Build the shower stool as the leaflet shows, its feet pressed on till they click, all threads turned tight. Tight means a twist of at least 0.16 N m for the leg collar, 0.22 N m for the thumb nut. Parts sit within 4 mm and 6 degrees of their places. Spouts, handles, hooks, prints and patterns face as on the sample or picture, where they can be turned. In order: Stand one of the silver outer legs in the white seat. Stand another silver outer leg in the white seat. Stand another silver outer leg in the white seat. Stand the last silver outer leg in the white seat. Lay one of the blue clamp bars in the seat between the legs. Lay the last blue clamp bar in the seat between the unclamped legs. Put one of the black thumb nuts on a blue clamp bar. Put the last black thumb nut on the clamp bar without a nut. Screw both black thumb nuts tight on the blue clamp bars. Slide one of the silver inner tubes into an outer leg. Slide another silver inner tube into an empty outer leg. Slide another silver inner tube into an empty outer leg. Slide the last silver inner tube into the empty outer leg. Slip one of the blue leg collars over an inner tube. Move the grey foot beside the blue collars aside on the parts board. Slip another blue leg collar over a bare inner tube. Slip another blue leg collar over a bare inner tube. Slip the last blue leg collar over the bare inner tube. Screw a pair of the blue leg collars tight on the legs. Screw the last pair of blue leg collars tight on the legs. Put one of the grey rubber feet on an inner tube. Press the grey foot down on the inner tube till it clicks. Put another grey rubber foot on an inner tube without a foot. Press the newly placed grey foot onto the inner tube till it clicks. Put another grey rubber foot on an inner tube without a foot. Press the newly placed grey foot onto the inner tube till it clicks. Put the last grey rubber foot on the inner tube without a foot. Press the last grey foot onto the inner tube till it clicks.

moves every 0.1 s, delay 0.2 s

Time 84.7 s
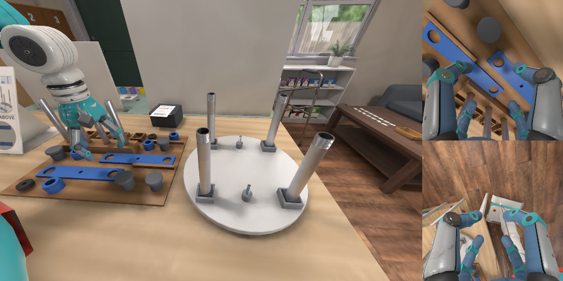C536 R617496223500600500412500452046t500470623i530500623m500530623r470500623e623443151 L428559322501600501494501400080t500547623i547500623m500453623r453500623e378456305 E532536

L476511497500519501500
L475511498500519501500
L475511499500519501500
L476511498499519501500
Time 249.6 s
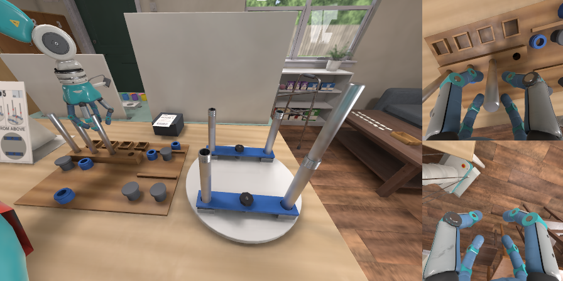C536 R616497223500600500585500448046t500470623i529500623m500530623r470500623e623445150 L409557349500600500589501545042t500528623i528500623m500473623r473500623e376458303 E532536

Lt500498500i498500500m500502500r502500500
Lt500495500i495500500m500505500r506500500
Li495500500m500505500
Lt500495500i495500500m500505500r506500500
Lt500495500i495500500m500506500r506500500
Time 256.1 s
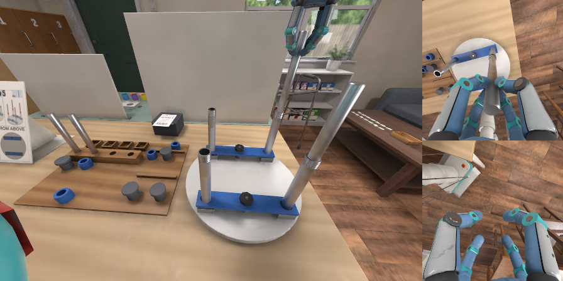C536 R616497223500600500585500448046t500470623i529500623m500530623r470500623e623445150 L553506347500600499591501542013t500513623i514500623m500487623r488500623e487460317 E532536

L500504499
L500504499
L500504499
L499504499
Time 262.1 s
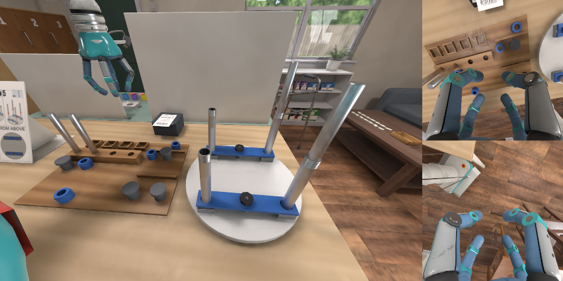C536 R616497223500600500585500448046t500470623i529500623m500530623r470500623e623445150 L432530349500600500590500544042t500528623i528500623m500473623r472500623e380454307 E532536

L445512500
L447511501500499500500
L449510501
L458508500
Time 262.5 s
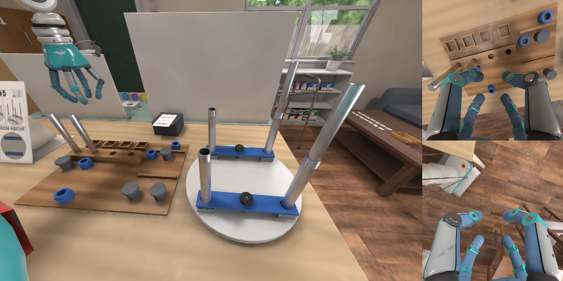C536 R616497223500600500585500448046t500470623i529500623m500530623r470500623e623445150 L408536349500600500590500544042t500528623i528500623m500473623r472500623e375447297 E532536

L469506500
L483503500
L494501500
hold
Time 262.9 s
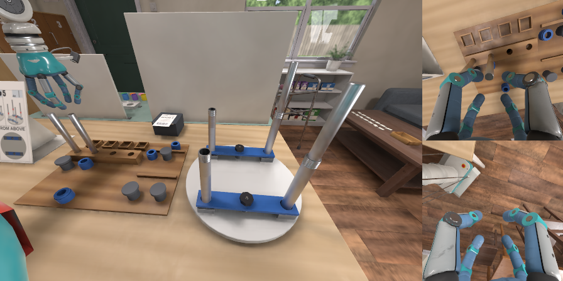C536 R616497223500600500585500448046t500470623i529500623m500530623r470500623e623445150 L392539349500600500589500545042t500528623i528500623m500473623r472500623e374444293 E532536

hold
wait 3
L501499500
hold
hold
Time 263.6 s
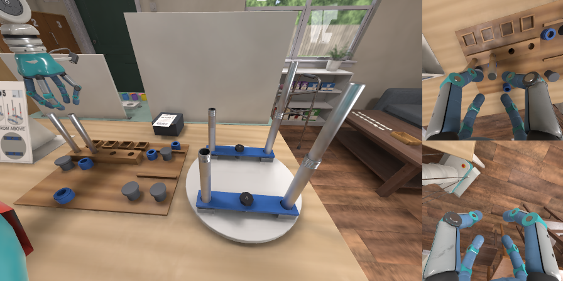C536 R616497223500600500585500448046t500470623i529500623m500530623r470500623e623445150 L392540350500600500589500545042t500528623i528500623m500473623r472500623e373444293 E532536

L500506500
L500514500
L499521500
L498524500
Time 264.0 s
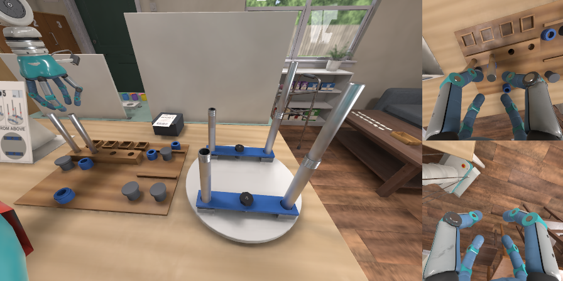C536 R616497223500600500585500448046t500470623i529500623m500530623r470500623e623445150 L392542350500600500589500545042t500528623i528500623m500473623r472500623e373445294 E532536

L499524500
L500523500
L500519500
L500515500
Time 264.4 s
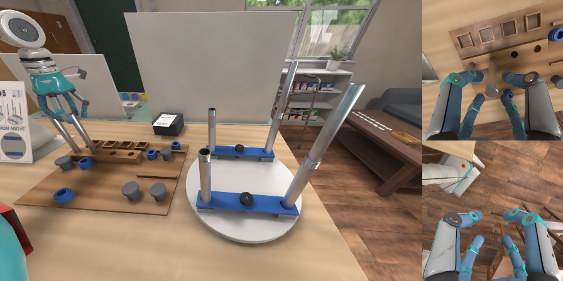C536 R616497223500600500585500448046t500470623i529500623m500530623r470500623e623445150 L392552350500600500589500545042t500528623i528500623m500473623r472500623e374450297 E532536

L500508499
hold
hold
hold
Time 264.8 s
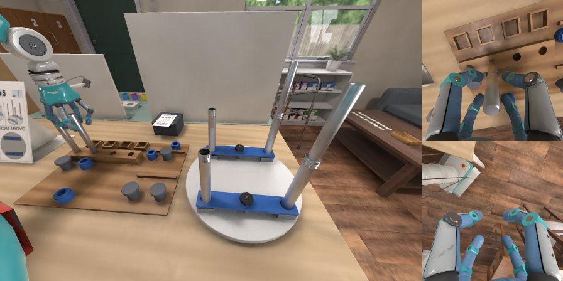C536 R616497223500600500585500448046t500470623i529500623m500530623r470500623e623445150 L392558350500600500589500545042t500528623i528500623m500473623r472500623e374454300 E532536

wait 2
Lt500496500i495500500m500506500r506500500
hold
Lt500496500i495500500m500506500r506500500
L499499500t500496500i495500500m500506500r506500500
Lt500496500i495500500m500506500r506500500
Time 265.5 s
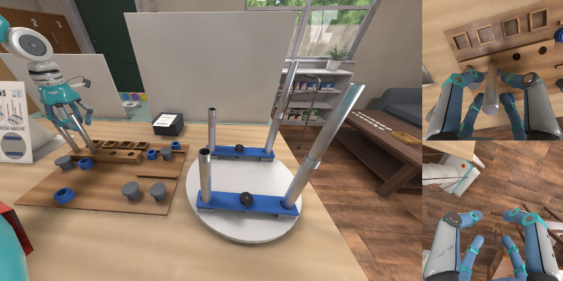C536 R616497223500600500585500448046t500470623i529500623m500530623r470500623e623445150 L392558350500600500589500545036t500525623i525500623m500476624r476500624e374454300 E532536

Lt500496500i495500500m500506500r506500500
Lt500496500i495500500m500506499r506500499
Lt500496500i495500500m500506499r506500499
Lt500496500i495500500m500506500r506500500
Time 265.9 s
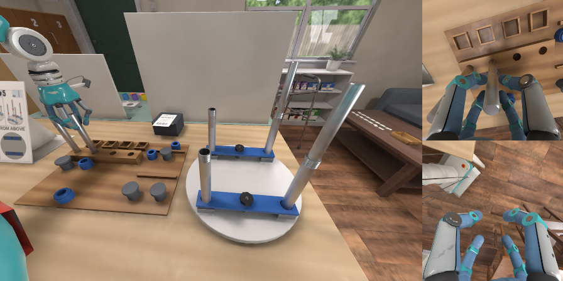C536 R616497223500600500585500448046t500470623i529500623m500530623r470500623e623445150 L392558350500600500589500545023t500520623i519500623m500483624r483500624e374454300 E532536

Lt500495500i494500500m500505500r505500500
Lt500497499i494500498m500505498r505500498
Lt500490494i483500490m500516490r516500490
Lt500483489i474500482m500525482r525500482
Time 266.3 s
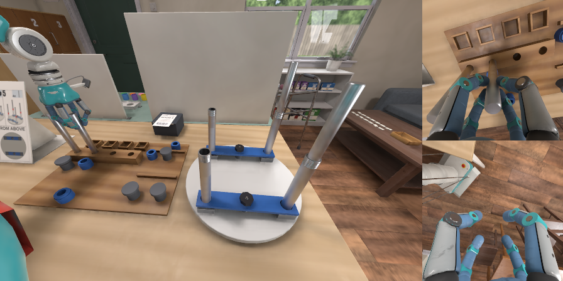C536 R616497223500600500585500448046t500470623i529500623m500530623r470500623e623445150 L392558350500600500589500545016t500517623i516500624m500487624r486500624e374454300 E532536

Lt500481488i472500480m500527480r528500480
L500493500m500526481r526500481
L500483500m500525482
L503471498
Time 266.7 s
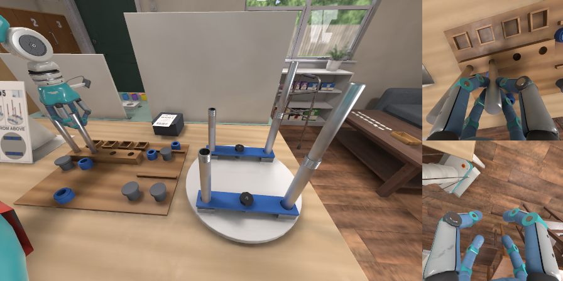C536 R616497223500600500585500448046t500470623i529500623m500530623r470500623e623445150 L392558350500600500589500545013t500515622i514500623m500489622r488500623e374454300 E532536

L509460494
L521459489
L535468483
L545476480
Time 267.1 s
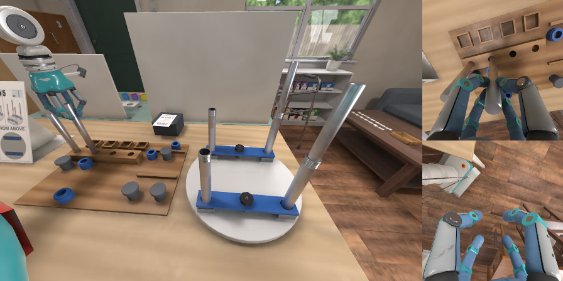C536 R616497223500600500585500448046t500470623i529500623m500530623r470500623e623445150 L394547349500600500589500545013t500515622i514500623m500489622r488500622e374448296 E532536

L547479479500501500500
L547479478
L547479478
L547479478500500500500
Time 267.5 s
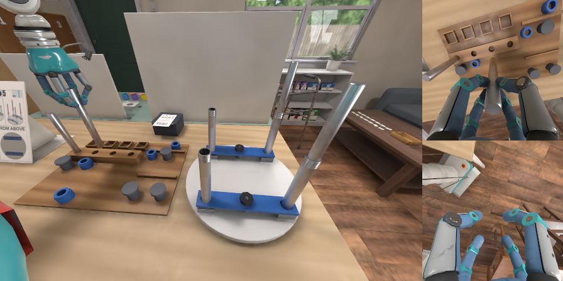C536 R616497223500600500585500448046t500470623i529500623m500530623r470500623e623445150 L411535341500600500590500544013t500515622i514500623m500489622r488500622e374443292 E532536

L548479478
L548480478
L547480478500500499500
L547479478e517515529
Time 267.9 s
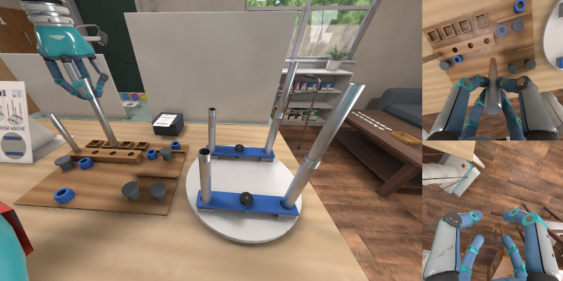C536 R616497223500600500585500448046t500470623i529500623m500530623r470500623e623445150 L432527332500600500590500544013t500515622i514500623m500489622r488500622e375445296 E532536

L548479478e523515534
L548479478e531515537
L548479477
L548478478500501499500
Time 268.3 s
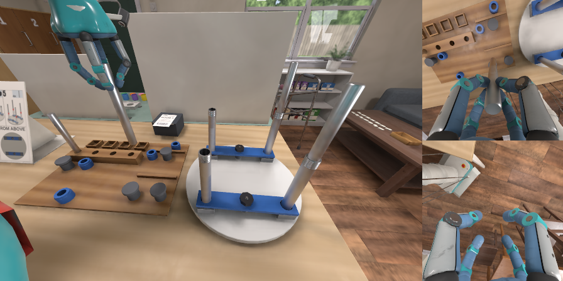C536 R616497223500600500585500448046t500470623i529500623m500530623r470500623e623445150 L452518322500600500590500543013t500515622i514500623m500489622r488500622e382452309 E532536

L548479477
L546479478
L545480478
L538483481
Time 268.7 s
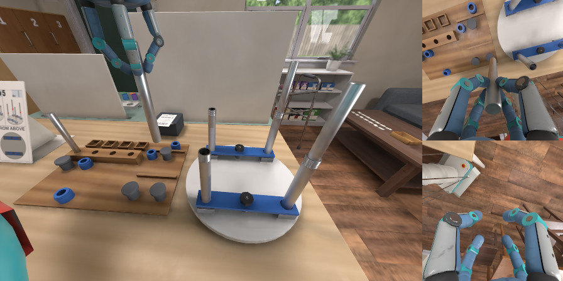C536 R616497223500600500585500448046t500470623i529500623m500530623r470500623e623445150 L473509313500600500591500542013t500515622i514500623m500489622r488500622e401457325 E532536

L528487486
L516492492
L506496496
hold
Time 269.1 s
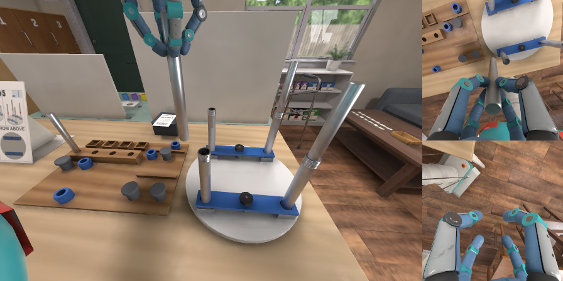C536 R616497223500600500585500448046t500470623i529500623m500530623r470500623e623445150 L489503305499600500591500542013t500515622i514500623m500489622r488500622e422457332 E532536

hold
hold
hold
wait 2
L504499495
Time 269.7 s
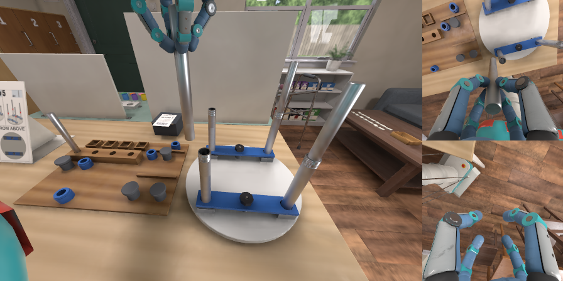C536 R616497223500600500585500448046t500470623i529500623m500530623r470500623e623445150 L491502305500600500591500542013t500515622i514500623m500489622r488500622e425457333 E532536

L510500490501500499500
L515500487502500499500
L515502487502500500500
L510505491i472501481r526501482
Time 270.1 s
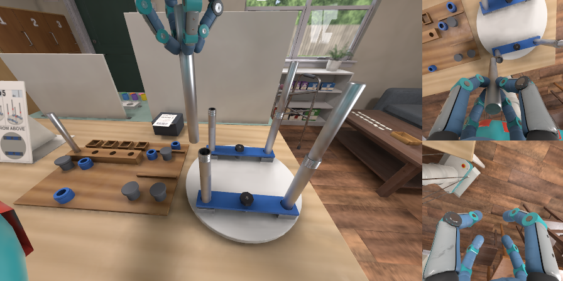C536 R616497223500600500585500448046t500470623i529500623m500530623r470500623e623445150 L494502302500600501591499542013t500515622i514500623m500489622r488500622e428457333 E532536

L505507495i472501481r525501482
Li472501480r526501482
Li472501480r526501482
Li472501480r526501482
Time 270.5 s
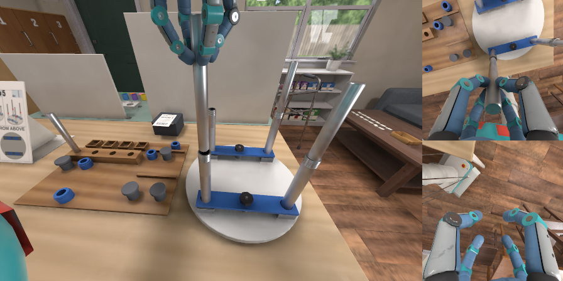C536 R616497223500600500585500448046t500470623i529500623m500530623r470500623e623445150 L497505299500600502591499542013t500515622i514500623m500489622r488500622e435458334 E532536

Li472501480r526501482
Li472501480r526501482
L500501500i472501480r525501482
L500504500i472501480r525501482
L500505500i472501480r526501482
L500504500i472501480r526501482
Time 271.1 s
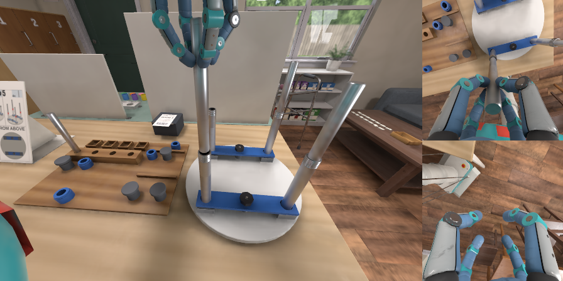C536 R616497223500600500585500448046t500470623i529500623m500530623r470500623e623445150 L498506299500600502591499542013t500515622i514500623m500489622r488500622e435459334 E532536

L500504499i472501480r526501482
L499505499i472502480r525502482
L499505499i472502480r525502482
L500504500i472502480r525502482
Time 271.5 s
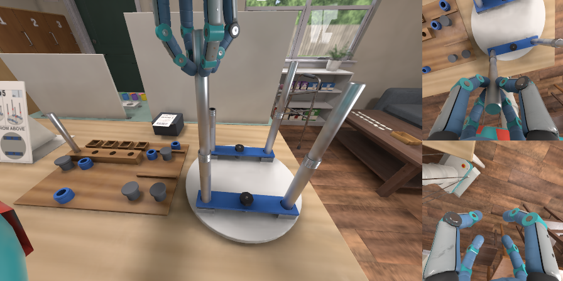C536 R616497223500600500585500448046t500470623i529500623m500530623r470500623e623445150 L498508299500600502591499542013t500515622i514500623m500489622r488500622e435461334 E532536

L500504500i472502480r526502482e500501500
L500504499i472502480r525502482e500500500
L500504499i472502480r525502482
L499504499i472502480r525502482
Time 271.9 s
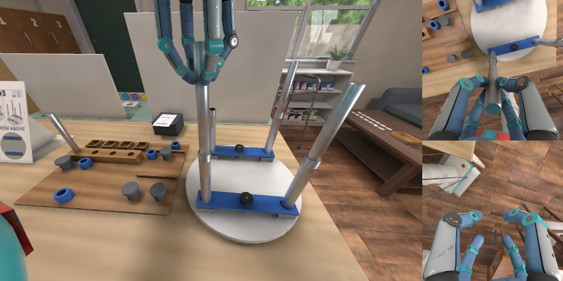C536 R616497223500600500585500448046t500470623i529500623m500530623r470500623e623445150 L498511299500600502591499542013t500515622i514500623m500489622r488500622e435462334 E532536

L499505500i472502480r525502482
L499505500i472502480r525502482
L500504499i472502480r525502482
L500504499i472502480r525502482
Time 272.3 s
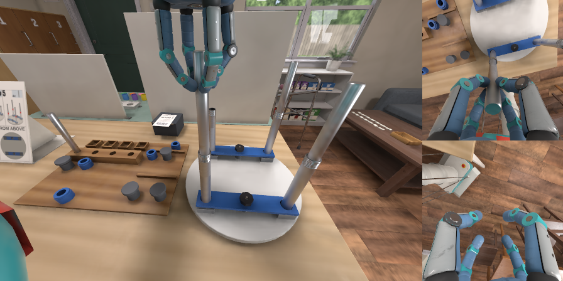C536 R616497223500600500585500448046t500470623i529500623m500530623r470500623e623445150 L498513299500600502591499542013t500515622i514500623m500489622r488500622e435462334 E532536

L500504499i472502480r525502482
L499504500i472502480r525502482
L499505500i472502480r525502482
L500505499i472502480r525502482
